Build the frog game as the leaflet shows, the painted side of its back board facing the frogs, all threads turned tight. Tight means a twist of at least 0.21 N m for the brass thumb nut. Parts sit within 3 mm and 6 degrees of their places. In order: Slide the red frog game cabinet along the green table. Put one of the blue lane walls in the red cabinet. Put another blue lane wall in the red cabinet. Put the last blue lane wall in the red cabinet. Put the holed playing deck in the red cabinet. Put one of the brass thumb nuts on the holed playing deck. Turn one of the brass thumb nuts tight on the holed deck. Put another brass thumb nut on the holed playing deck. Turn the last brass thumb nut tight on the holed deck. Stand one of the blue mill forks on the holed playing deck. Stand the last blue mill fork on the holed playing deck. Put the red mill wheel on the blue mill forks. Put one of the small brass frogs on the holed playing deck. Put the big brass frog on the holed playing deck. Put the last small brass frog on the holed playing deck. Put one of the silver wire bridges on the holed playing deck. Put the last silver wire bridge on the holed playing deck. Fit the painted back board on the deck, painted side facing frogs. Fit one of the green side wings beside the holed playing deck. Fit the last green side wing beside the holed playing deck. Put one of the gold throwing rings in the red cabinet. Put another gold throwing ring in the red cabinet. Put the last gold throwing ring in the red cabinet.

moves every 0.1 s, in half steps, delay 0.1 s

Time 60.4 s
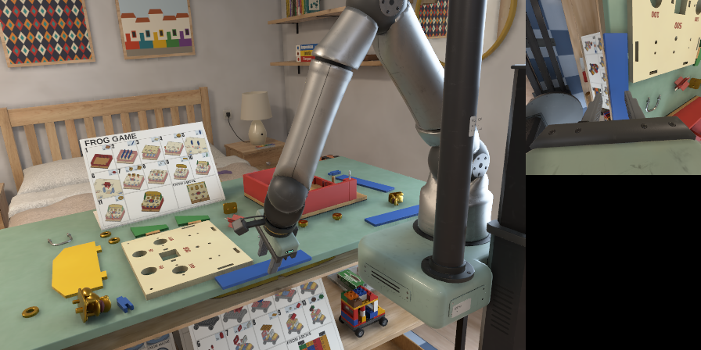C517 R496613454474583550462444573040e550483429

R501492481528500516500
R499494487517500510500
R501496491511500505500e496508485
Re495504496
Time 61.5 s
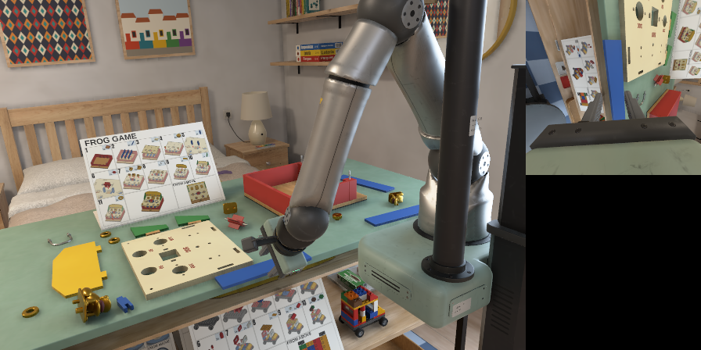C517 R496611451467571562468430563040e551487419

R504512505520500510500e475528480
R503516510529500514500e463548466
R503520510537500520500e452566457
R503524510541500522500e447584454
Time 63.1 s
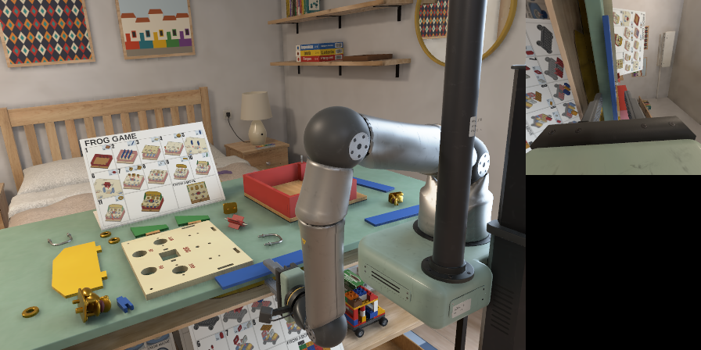C517 R495622462454500589500400500040e527532402

hold
hold
hold
hold
R500480500
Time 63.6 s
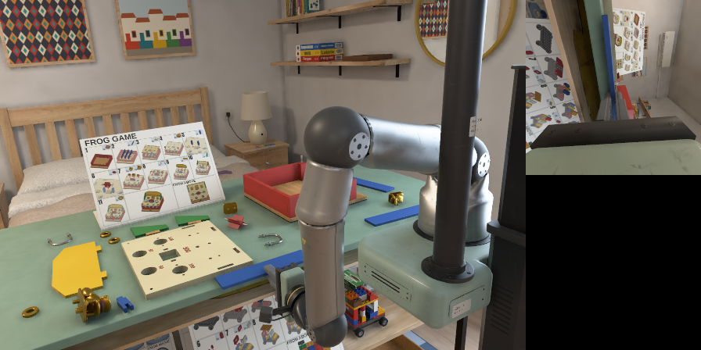C517 R495622462454500589500400500007e527532402

R500456500498500499500
R500430500490498497500
R498412499479498492500
R498398499469498488500
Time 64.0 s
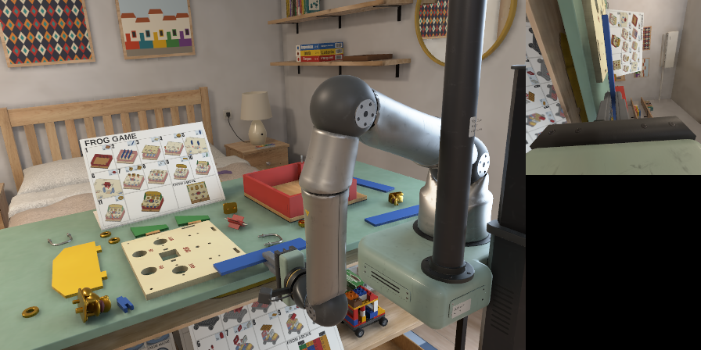C517 R495608462453509588497400509007e532512409

R499396502466498485500
R500404517462496484500
R498412536457496484500
R496436564459496485500
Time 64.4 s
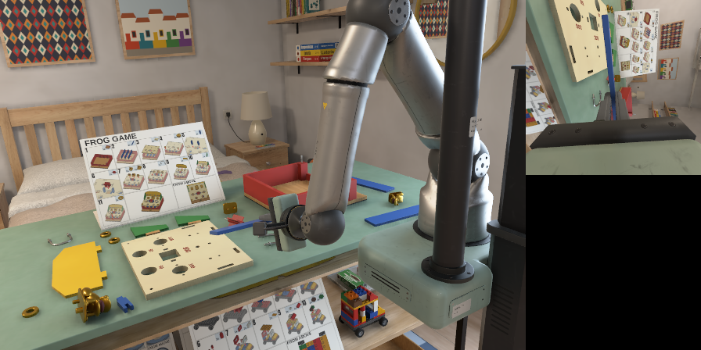C517 R495586466454540579484409537007e554479433

R493468591461496486500
R491492610465496487500
R492500616468496489500
R491504615468496489500
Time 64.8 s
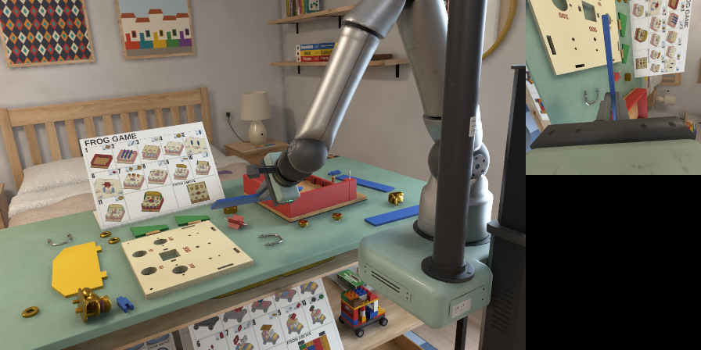C517 R493583489457565563474424560007e569470452

R492506613468496489500
R494504600474496491500
R495502581480496493500
R495502568484498495500
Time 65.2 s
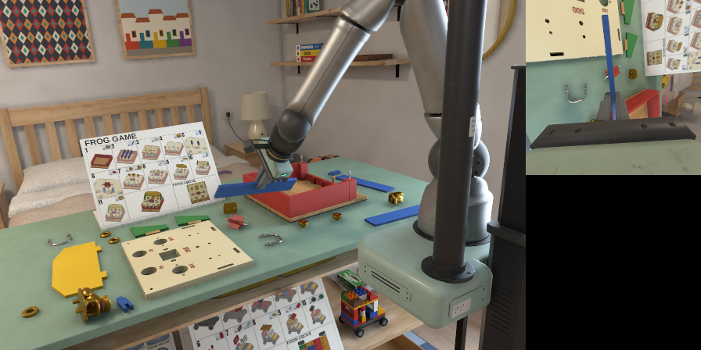C517 R492584511461579547467440573007e570469461

R493500567484498495500
R494500565486498495500e492506551
R496502566486498495500e495508558
R496502566486498495500e500510567
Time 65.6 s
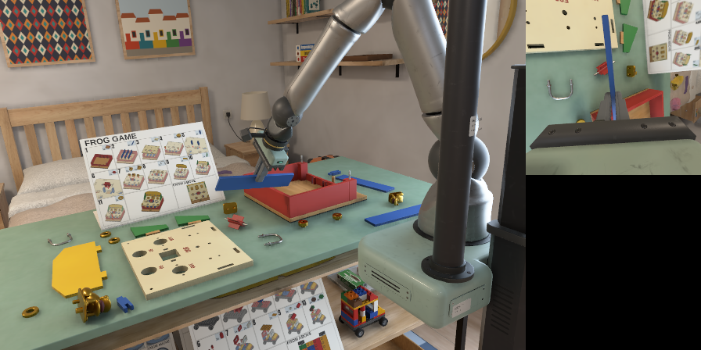C517 R491584526463585537465450579007e569471472

R496502576483498493500e503516577
R495500585480496493500e500522584
R499502593479496495500e506530591
R513502601478496493500
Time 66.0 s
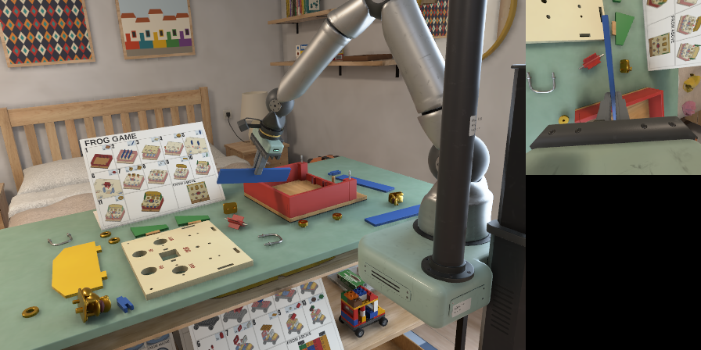C517 R490585544467591524461464585007e569476491

R539502596477496491500
R576500573480496493500
R603500546485496497500
R618500525488496496500
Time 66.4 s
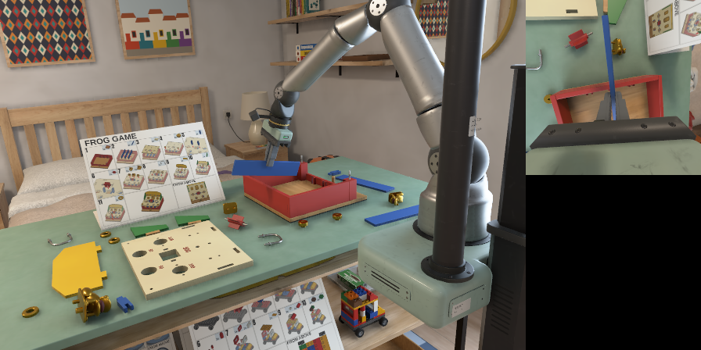C517 R506585561471595509457479588007e579480504

R620502516491496496500
R611500511492498497500
R592508510492498497500
R557530507
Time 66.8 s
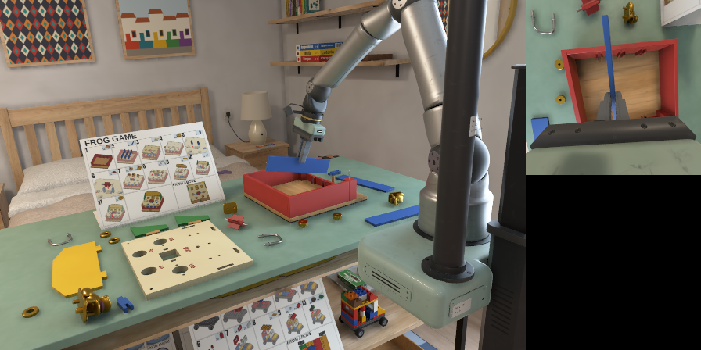C517 R530585564473596502455485588007e591477504

R526544502498498499500
R507536500
R502522501
R500510500
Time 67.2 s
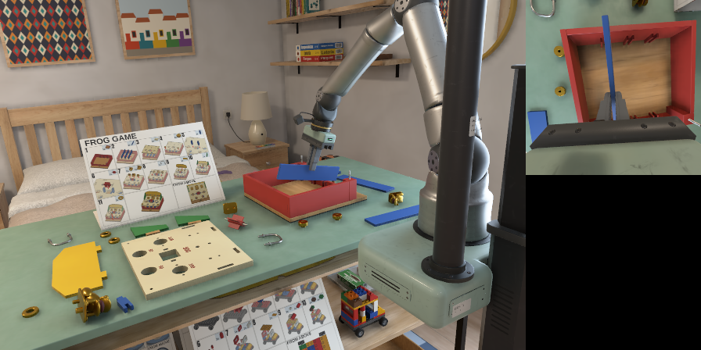C517 R533593564473596501454486588007e592479508

R500504500
hold
hold
R500500500
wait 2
R500510500
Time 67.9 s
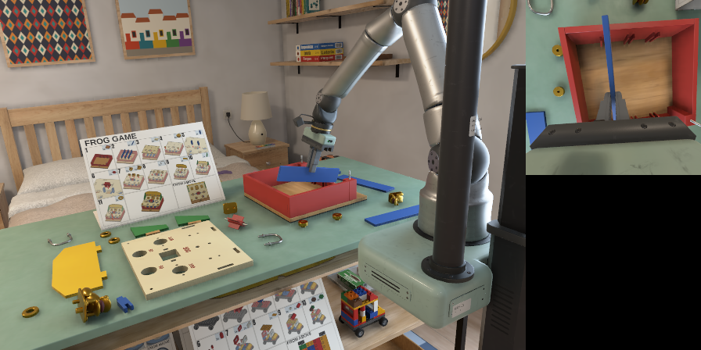C517 R533594564473596501454486588007e592480508

R500520497
R501518496
R503508492
R507504490
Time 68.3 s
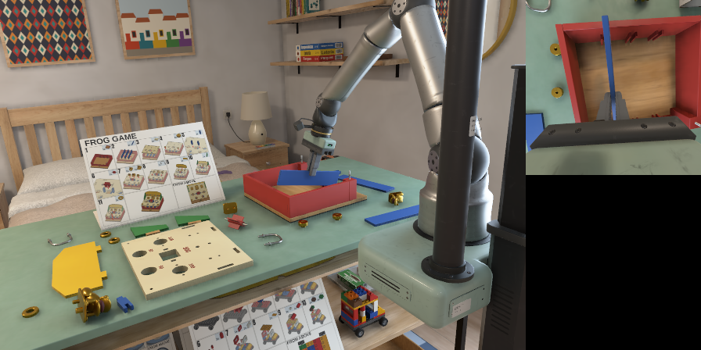C517 R533597563474597502454486588007e591480509

R504504491
R500508500496500495500
R495512506495502489500
R490516507498504486500
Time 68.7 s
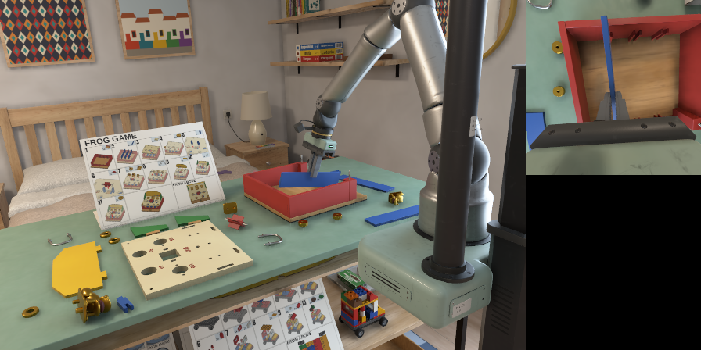C517 R533599563477597500453489588007e589481510

R489516505503504482500
R492514501503502485500
R496510499503500490500
R500506497502496494500
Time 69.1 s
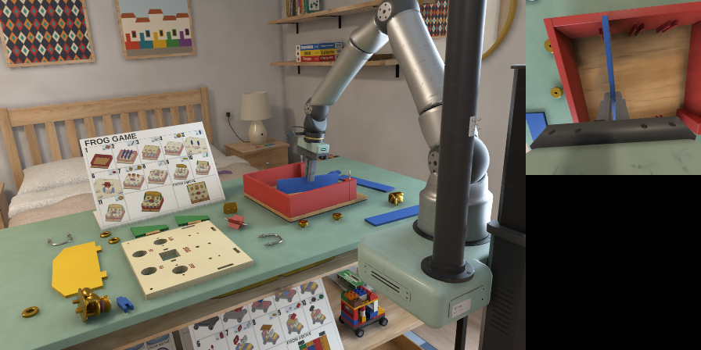C517 R532602563488599502454493588007e582483510

R500504493502494497500
R503504492502492497500
R503504492498490496500
R498508499493496492500
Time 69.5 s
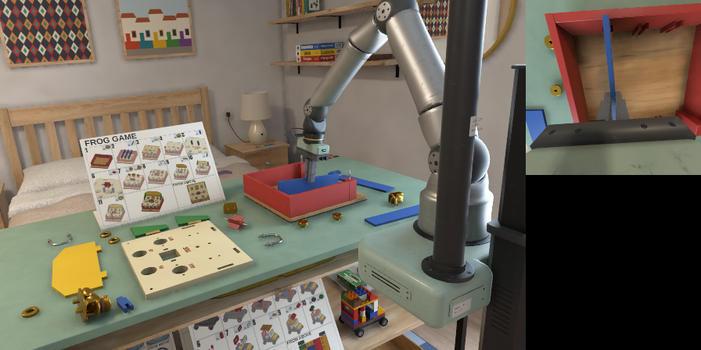C517 R532602562489599502450493586007e582483510

R496512502489500487500
R495520504494502488500
R496522502500502493500
R497514500
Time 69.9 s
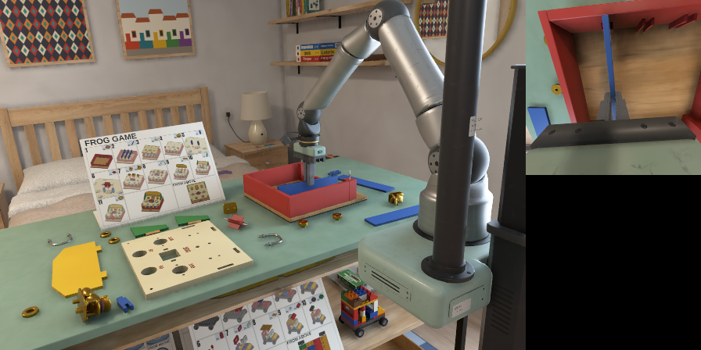C517 R531606563497600498450500587007e577486513

hold
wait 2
R498502499
R497506500501500498500
R497510500502500497500
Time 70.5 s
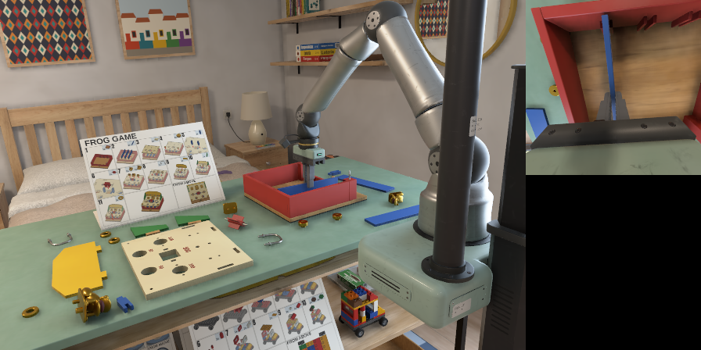C517 R531607563497600498450500587007e576487514

R497512500502500497500
R498512499
R498512499
hold
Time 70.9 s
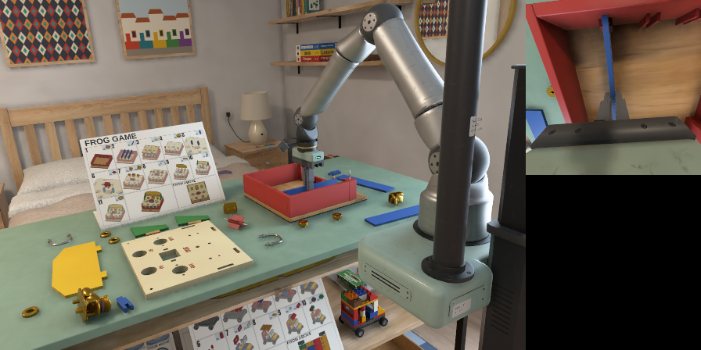C517 R531609563500600500450500587007e574488514

R500504500500500500500
hold
hold
R500504500499500502523
hold
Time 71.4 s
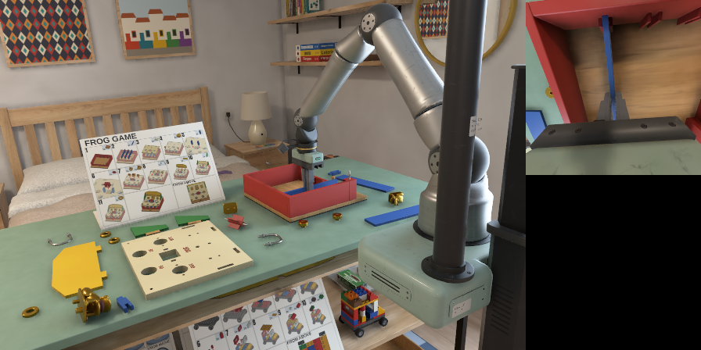C517 R531609563500600500450500587007e574488514

hold
hold
R500492500
R499474502
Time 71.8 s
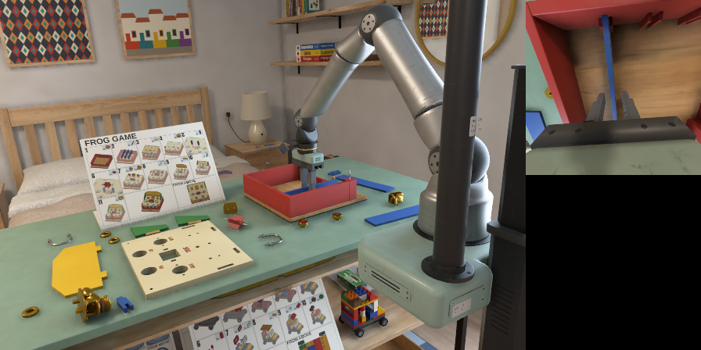C517 R531610563500600500450500587030e574488514

R500452497
R498432486
R495422466500502500540
R491428431500504500540
